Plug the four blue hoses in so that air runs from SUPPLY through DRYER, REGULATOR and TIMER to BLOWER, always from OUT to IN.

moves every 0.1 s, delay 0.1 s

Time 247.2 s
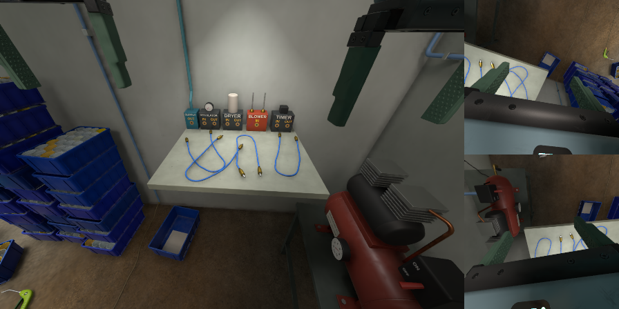C535 R547519291499600500400499495110e611502268 L450513304500600500400500493110e399494258 E497536

hold
B503500499
B511502498
B522503495
B533504493
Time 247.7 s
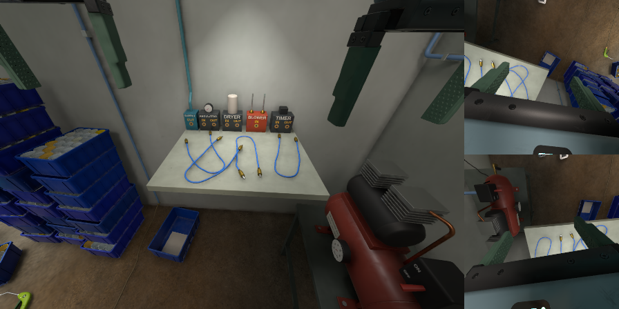C535 R547519291499600501400499495110e610502269 L450513304499600500400500494110e399495259 E497536

B543506491
B552507489
B558508488
B563508487
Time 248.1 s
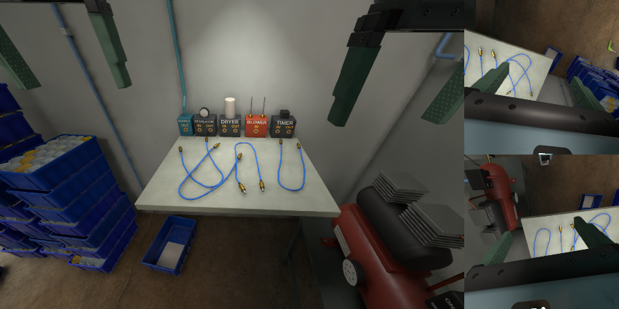C535 R547519291499600501400499495110e611502266 L450513304500600500400500493110e400494255 E497536

B565508486
B566508485
B566509486
B563508487
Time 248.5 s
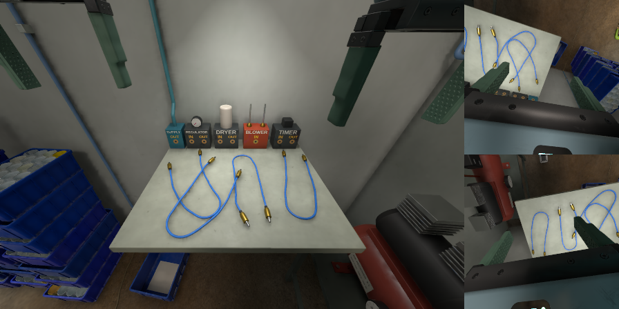C535 R547519291499600500400499495110e611502265 L450513304500600500400500493110e400494254 E497536

B559508487
B552507488
B544506491
B535504493
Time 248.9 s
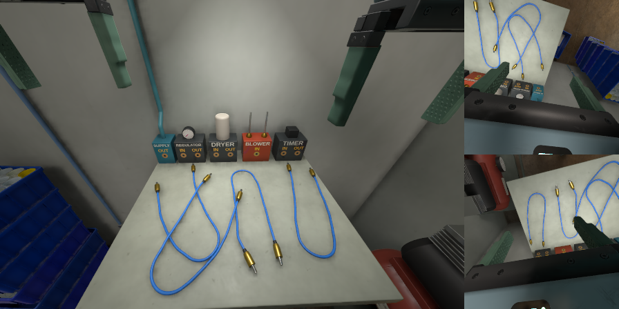C536 R547519291499600500400499495110e611502266 L450513304500600500400500493110e400494254 E497536

B524503495
B514502497
hold
hold
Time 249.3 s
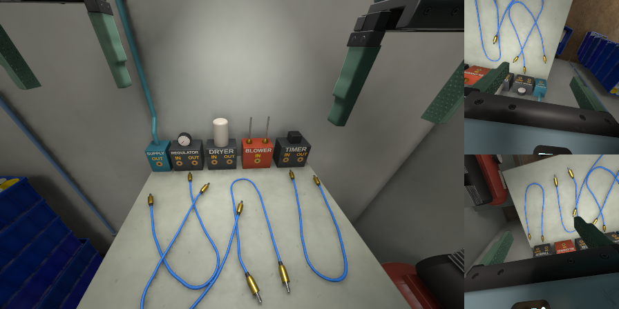C536 R547519291499600500400499495110e611502268 L450513304500600499400500493110e400494257 E497536

hold
hold
hold
hold
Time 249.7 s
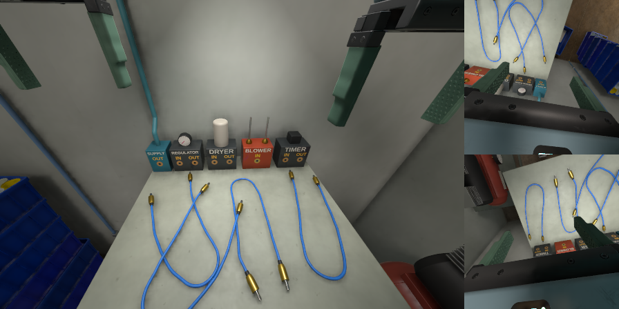C535 R547519291499600500400499495110e611502268 L450513304500600500400500493110e399494258 E497536

hold
hold
R507507503502498500460 L493509499502502500460
R514516508504496500460 L484519498504504500460
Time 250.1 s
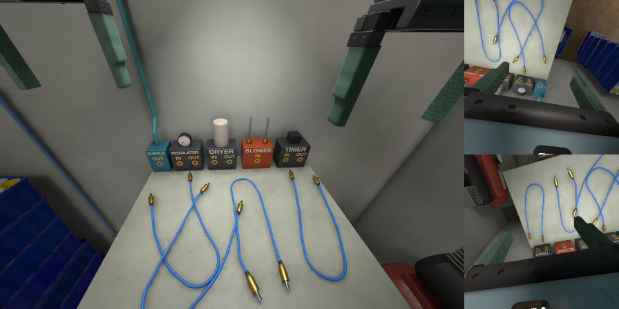C535 R547519291499600501400499494110e611502268 L450513304500600500400500494110e399494258 E497536

R522525512505494501460 L475529497506506500460
R527530514507493501460 L470535496507507500460
R531534516508492501460e531528486 L467539496508508500460e459528479
R530534516508491501462 L467539495508509499462e461534479
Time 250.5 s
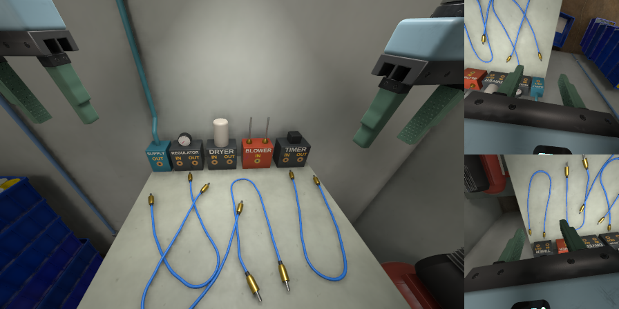C535 R557530297498599510401499485056e620510266 L438527302500600510400500503056e386503253 E497536

R530534516508491501500 L467539495508509499500e462541479
R530534516508491502500 L467539495508508499500e465541475
R530533516508492502500 L468538496508508499500e470535469
R528530514507493502500 L471535496507508499500
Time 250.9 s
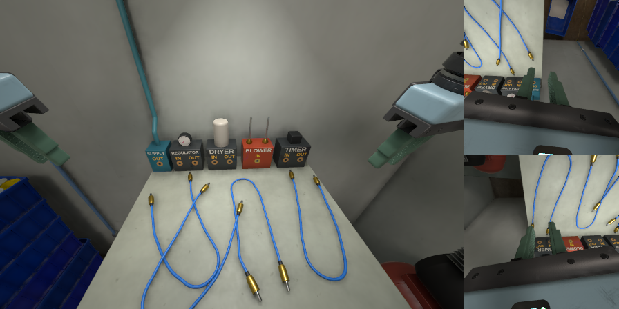C535 R570545304493598521404499472025e633523258 L424543300503598522401500516025e370518243 E497536

R521523510506494501500 L477527496506506499500
R513515507504496501500 L484519497504504499500
R506508504 L492510499
R502503502
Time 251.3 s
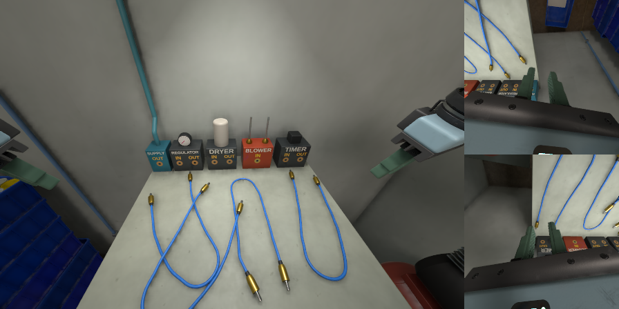C535 R578554308490596528406500465025e640532250 L415554298507596529403500524025e362530232 E497536

R501500500500500500500
hold
E501502
E505515
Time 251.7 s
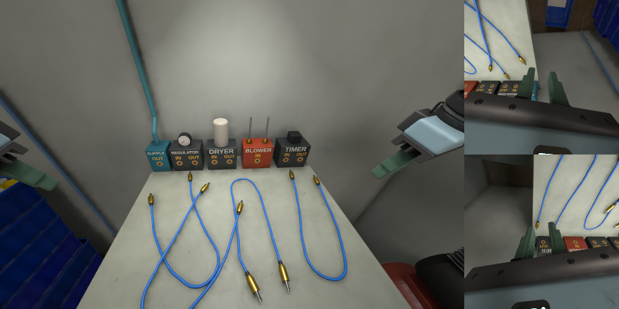C535 R579554308490596528406500465025e640533249 L415554298507596529403500524025e362530231 E497536

E510533
E513543
E511535
hold
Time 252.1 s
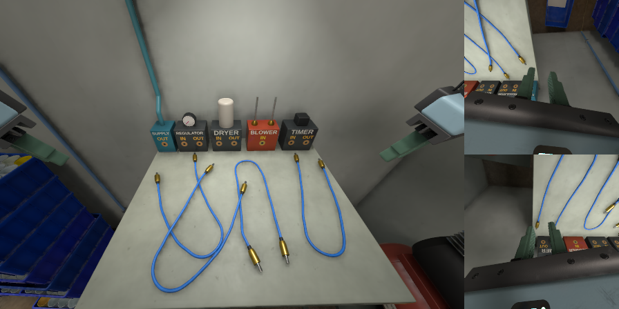C543 R582551306491596528405500469025e641530245 L418551303508596528404500528025e362527238 E499543

hold
hold
hold
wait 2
R499507510500502500500
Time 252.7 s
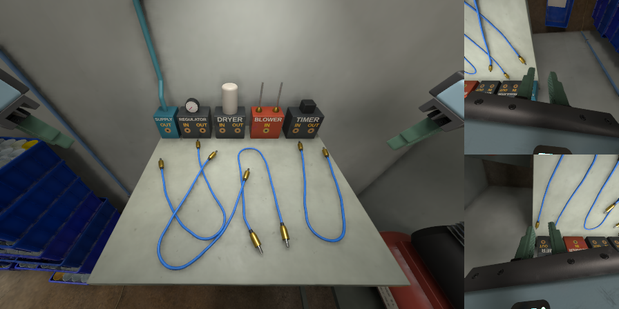C545 R583550305491596528405500470025e641528244 L419550305508596528404500529025e362526240 E500545

R499515520500505500500
R498523531500509500500
R497528539500512500500e489501523
R497530543500513500500e487500525
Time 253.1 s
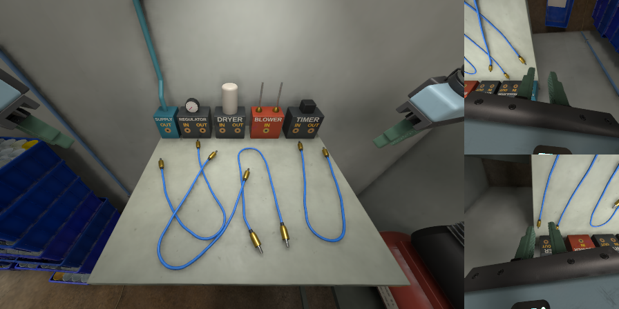C545 R582556313493596529403500477025e639529248 L419550305508596528404500529025e362526240 E500545

R498530543500512500500 L499500500
R498531543500512500500
R498533542501513500500
R498537533501512500500
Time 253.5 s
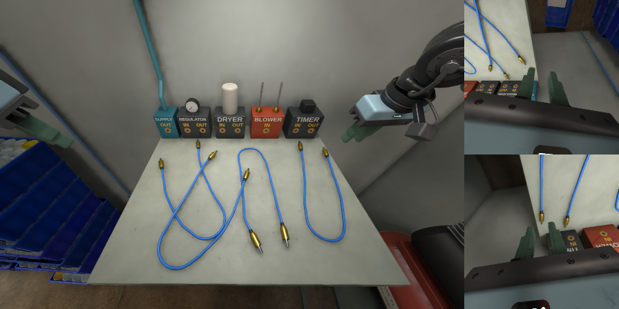C545 R581569331498596528400500495025e633531260 L419550304508596528404500529025e362526240 E500545

R499539523501511500500
R500534512501508500500
R500524504501505500500
R500513500
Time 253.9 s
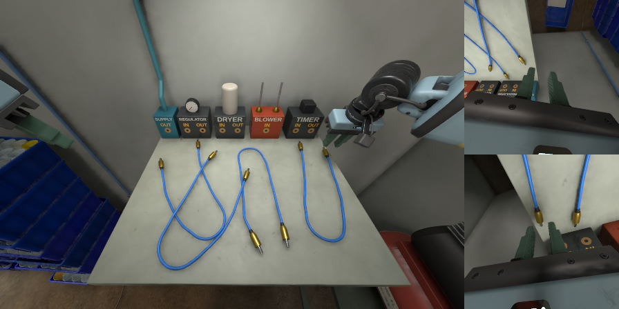C545 R581583342503596529401500510025e628536267 L419550304508596528404500529025e362526240 E500545

R500504500500501500500
hold
hold
R500501500
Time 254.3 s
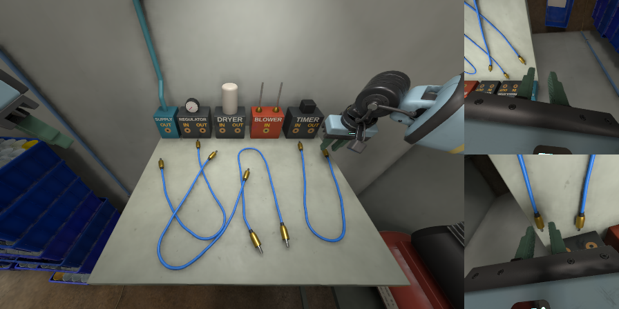C545 R581587342504596529401500513025e628537267 L419550304508596528404500529025e362526240 E500545

R501503500
R501505500
R502505500
R502505500500499500500
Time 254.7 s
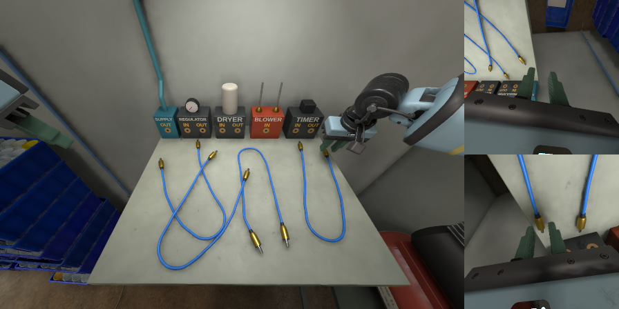C545 R581589342504596529401500513025e628538267 L419550304508596528404500529025e362526240 E500545

R502506500
R501506500
R501505500
R500505500
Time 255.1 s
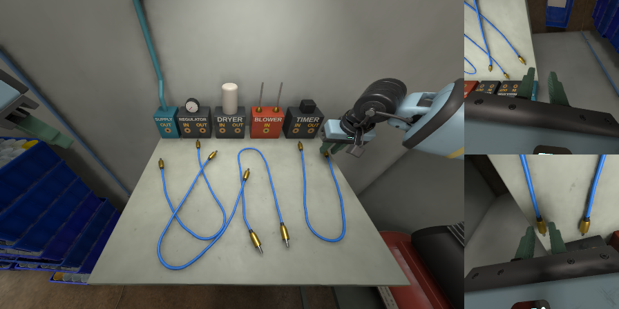C545 R582591342503596529401500512025e629539267 L419550304508596528404500529025e362526240 E500545

R500506500
R500506500
R500506500
R500506500
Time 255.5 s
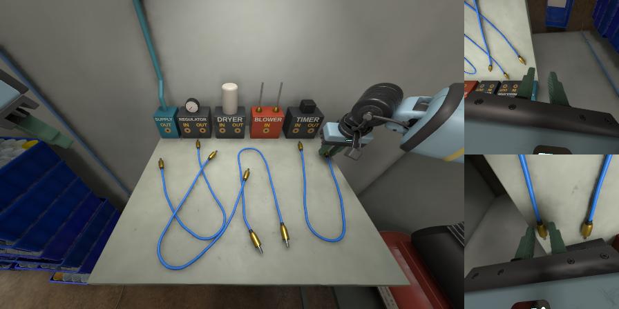C545 R582593342503596529401500512025e629540267 L419550304508596528404500529025e362526240 E500545

R500506500e499498501
R500500500e500501500
Re500501500
hold
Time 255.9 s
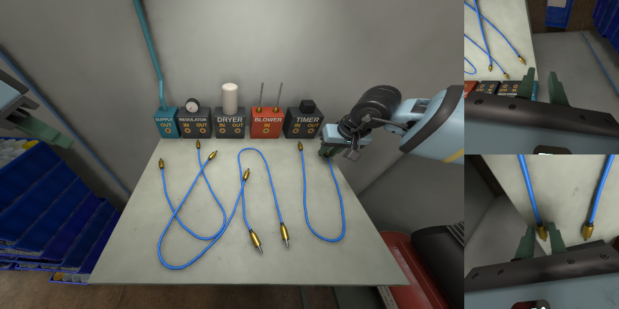C545 R582594342503596529401500512025e629540267 L419550305508596528404500529025e362526240 E500545

hold
hold
hold
R500500500500500500475
hold
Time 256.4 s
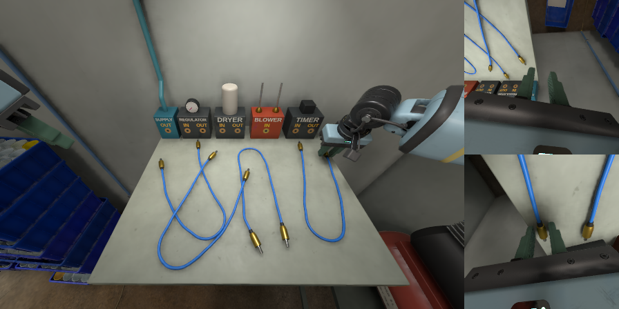C545 R582595342503596529401500512025e629540267 L419550305508596528404500529025e362526240 E500545

R500501500
hold
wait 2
R500492500
R499481501500499499500
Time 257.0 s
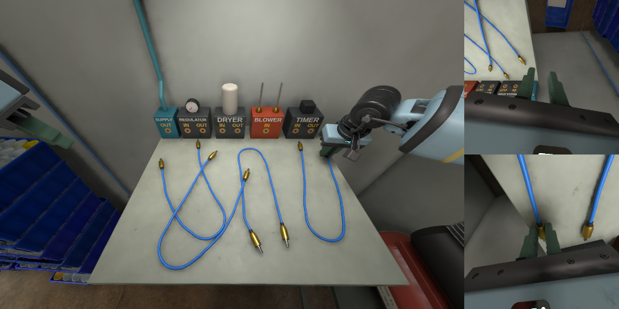C545 R582595342503596529401500512014e629540267 L419550305508596528404500529025e362526240 E500545

R492470502500496499500
R484469504500494500500
R479483511501493500500
R478501517501493500500
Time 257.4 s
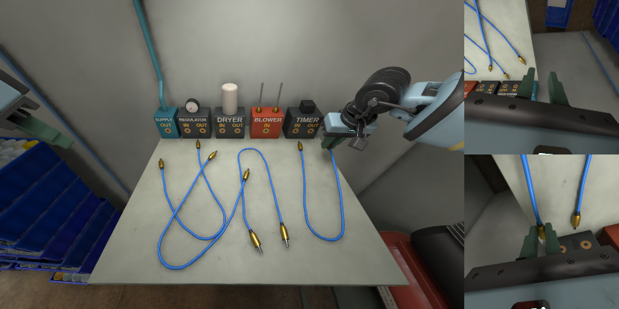C545 R579584343503596529400500508014e627536268 L419550305508596528404500529025e362526240 E500545

R486511519501495500500
R494511516500497500500
R499507508
hold
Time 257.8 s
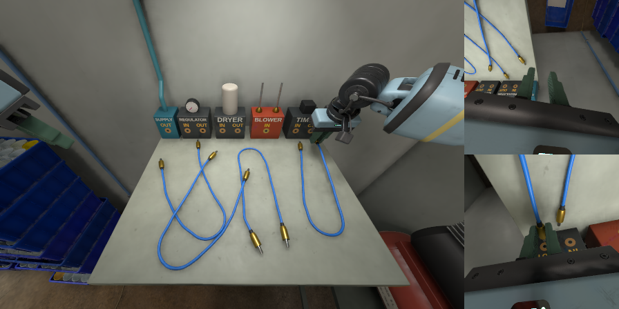C545 R572586350500595530400500500014e621537274 L419550305508596528404500529025e362526240 E500545

R500500500501500500500
hold
hold
R504499507
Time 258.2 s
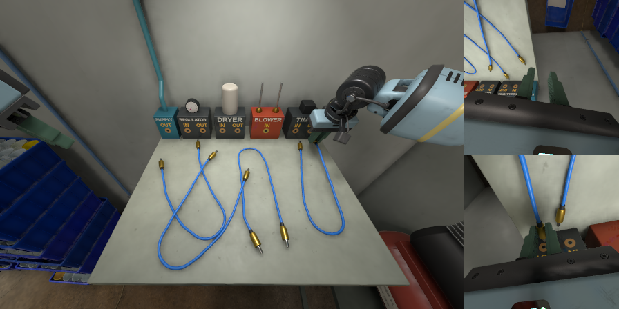C545 R572587351500595531400500500014e621538274 L419550305508596528404500529025e362526240 E500545

R506499514500501500500
R504500514
R501500510
R500500508
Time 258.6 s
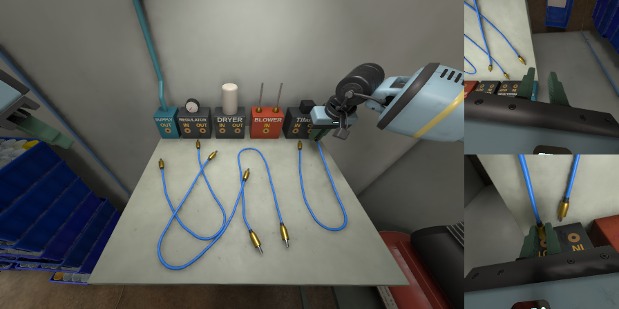C545 R574587355500595530400500501014e619538276 L419550305508596528404500529025e362526240 E500545

R500500507
R500500505
hold
hold
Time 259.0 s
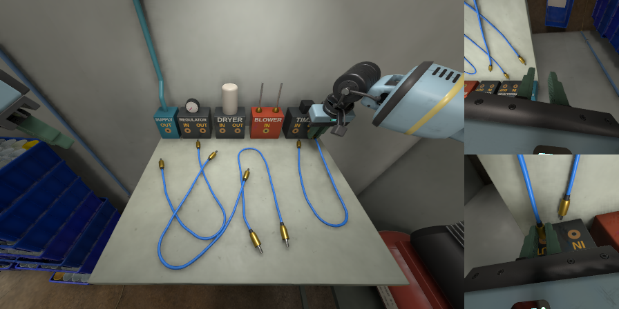C545 R574587358500595530400500500014e617538278 L419550305508596528404500529025e362526240 E500545

R501500504
R501500506
R501500508
R501499508
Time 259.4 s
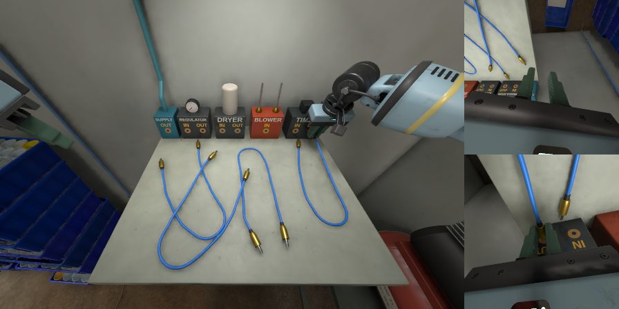C545 R574587358500595530400500500014e617538278 L419550305508596528404500529025e362526240 E500545

R501499509
R501499511
R501499513503501501500
R502498514
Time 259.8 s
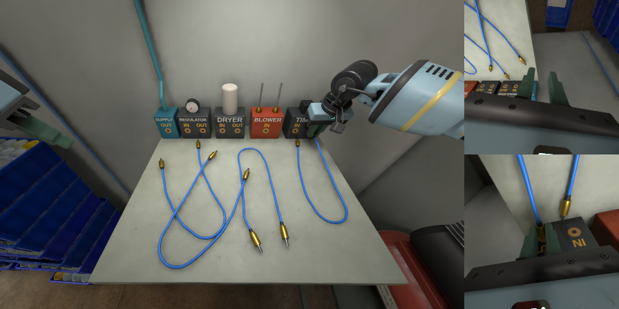C545 R574587359500596528400500500014e615538280 L419550305508596528404500529025e362526241 E500545

R502498513
R502498516504500500500
R502498518
R502497520
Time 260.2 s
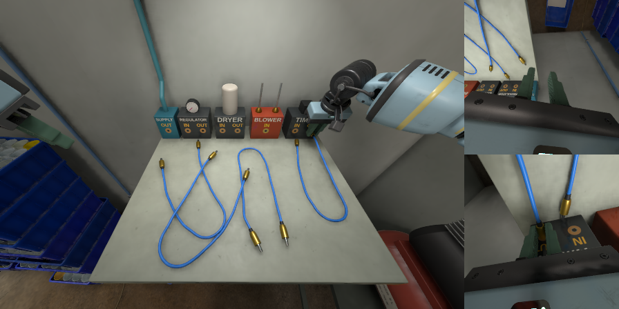C545 R574587361500596528400500501014e614538281 L419550305508595529404500529025e362526241 E500545

R502497522
R502497522
R500502503500500500500
hold
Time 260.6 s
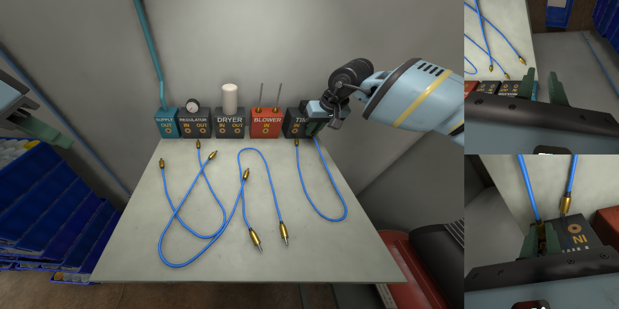C545 R574587363500597526400500501015e612538283 L419550305508595529404500529025e362526242 E500545

hold
hold
hold
hold
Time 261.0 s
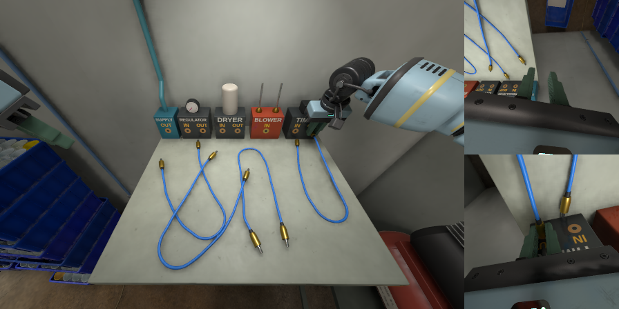C545 R574587361500597525400500501014e613538281 L419550305508596528404500529025e362526241 E500545

R500502501
R500502499
hold
hold
